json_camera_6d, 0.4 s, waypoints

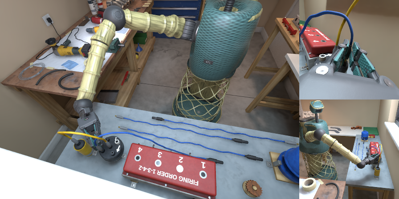R -219 181 565, 51 65 -57, -86 44 -26, 13. Base. Camera 1536, -8 -61 -79
{"arm": {"position": [-0.219, 0.181, 0.565], "rotation": [-0.083, -0.618, -0.782, -0.857, 0.445, -0.260], "gripper": 0.013}, "base": [0.000, 0.000, 0.000]}

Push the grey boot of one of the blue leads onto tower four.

{"arm": {"position": [-0.217, 0.191, 0.578], "rotation": [-0.088, -0.608, -0.789, -0.852, 0.456, -0.257], "gripper": 0.000}, "base": [0.000, 0.000, 0.000]}
